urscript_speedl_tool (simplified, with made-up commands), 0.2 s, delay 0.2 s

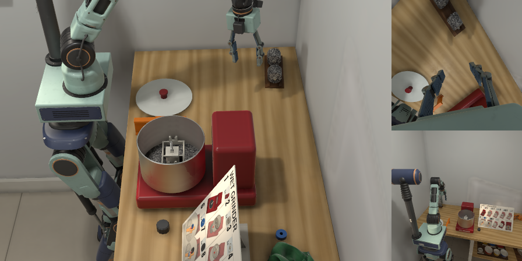R 135 1251 1594, 10 99 -5, 90 -12 -41, 75. Base. Camera 1453, -2 71 71, 100 3 0

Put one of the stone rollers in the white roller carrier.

speedl(in_tool([0.205, 0.068, 0.104, -0.04, 0.04, -0.49]), a=5)
rq_move(116)
set_base([0.000, 0.000, 0.00])
